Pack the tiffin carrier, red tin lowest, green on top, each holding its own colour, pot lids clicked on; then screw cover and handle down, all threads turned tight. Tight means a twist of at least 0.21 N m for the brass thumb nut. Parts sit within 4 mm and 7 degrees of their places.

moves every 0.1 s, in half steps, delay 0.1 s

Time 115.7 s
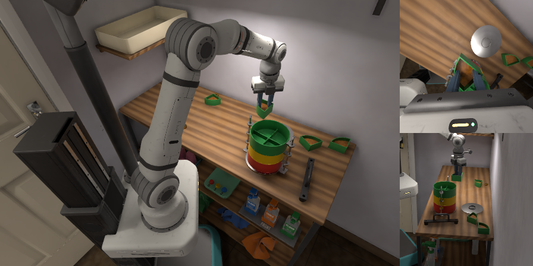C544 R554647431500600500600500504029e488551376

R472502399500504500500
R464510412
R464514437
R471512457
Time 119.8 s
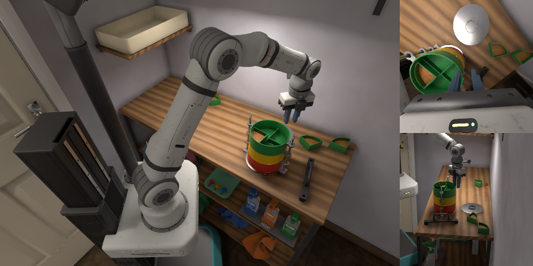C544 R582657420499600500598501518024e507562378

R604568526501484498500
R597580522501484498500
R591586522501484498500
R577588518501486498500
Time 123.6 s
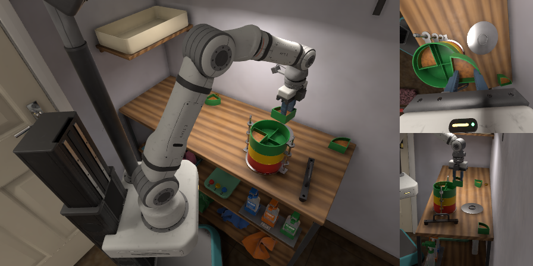C544 R568648422501600500575499566034e494553374

R445510487499490502500
R469510491499494502500
R485508495
R494506499500498500500
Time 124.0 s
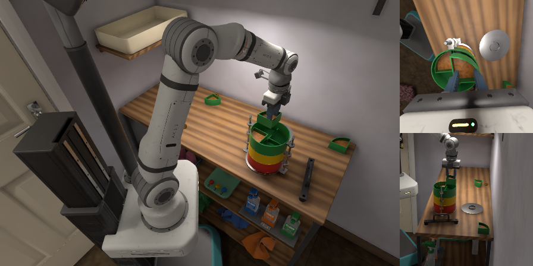C544 R558649420500600500570500571034e489550372

hold
hold
hold
R502508501500502500500
R503520499
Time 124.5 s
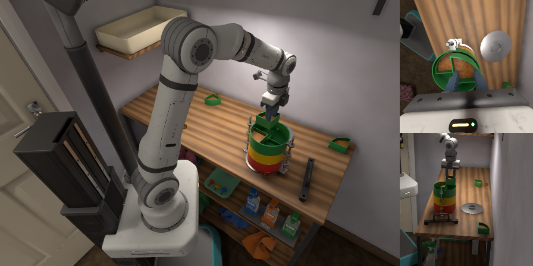C544 R557650420500600500570500572034e489550372

R503532499
R500536500
R500538500
R500538500
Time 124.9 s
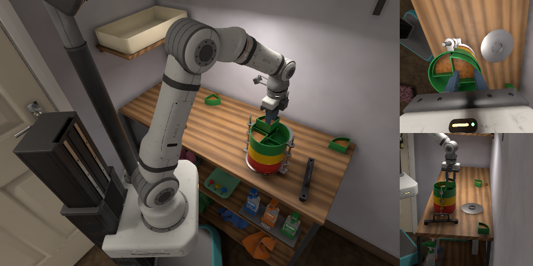C544 R558657420500600500570500571034e491552374

R500536500
R500530500
R500522500
R500514500
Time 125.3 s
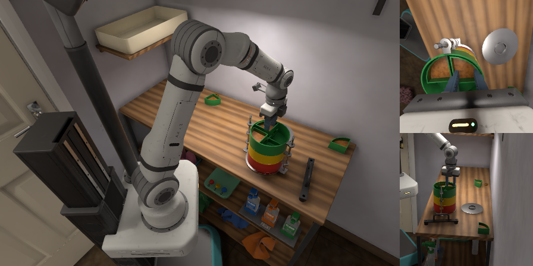C544 R558664420500600500570500571034e494554375

hold
hold
R500502500500500500490
R500500500500500500490
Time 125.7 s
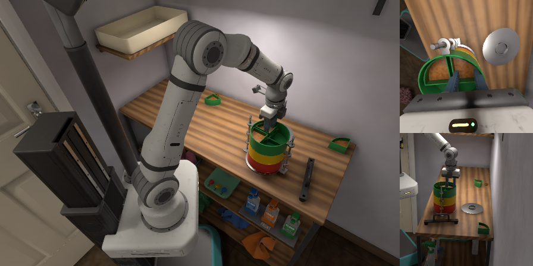C544 R558665420500600500570500571034e494554376

hold
hold
R500496500
R500482500
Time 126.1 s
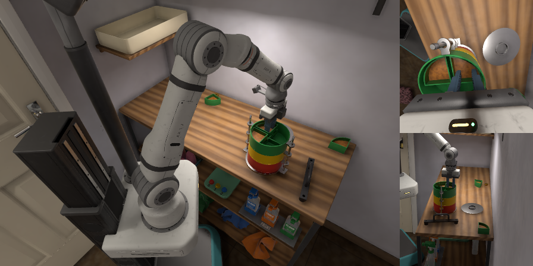C544 R558665420500600500570500571024e494554375

R500464500
R500452500500502500500
R506452501500504500497
R525466502502512501500
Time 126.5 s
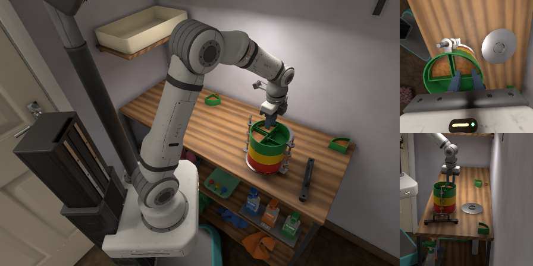C544 R558658420500600500571500571024e491552373

R547480503503524503500
R575494504505538504500
R594502504505548504500
R607512505507554503500
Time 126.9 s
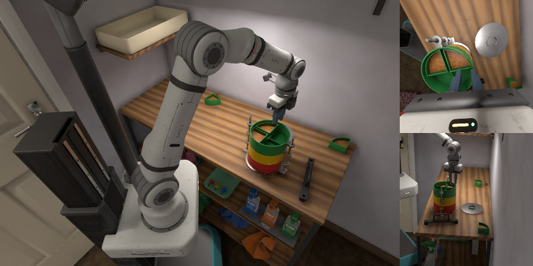C544 R569654421498600502583500555021e500557375

R609522506507556503500
R609532506508556501500
R607540505508556501500
R604548506509554500500
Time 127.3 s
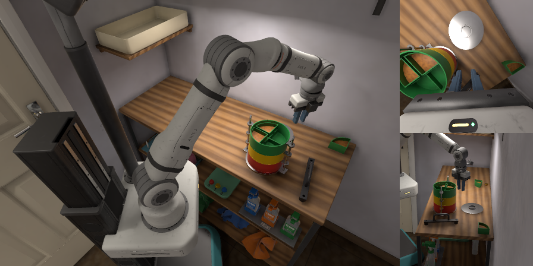C544 R589658421498600507597500523021e512565378

R605552504509554500500
R605554504507554499500
R603556503508554497500
R602560505508552497500
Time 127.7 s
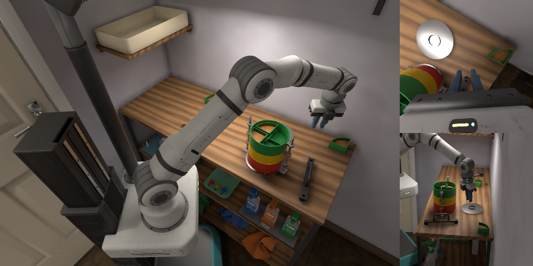C544 R613670422502599514598501480021e531585380

R601562504508550497500
R596564505506548496500
R586560502504542495500
R564550504504530495500
